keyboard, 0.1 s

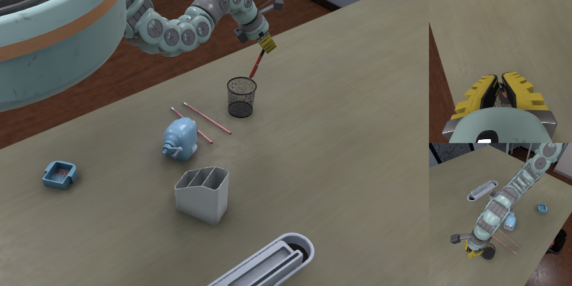R 159 713 1170, 51 83 24, 37 5 -93, 5. Camera 946, 1 69 73, 100 -1 0

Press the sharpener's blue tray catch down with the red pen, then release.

> a8 r1 s3 k2 x5
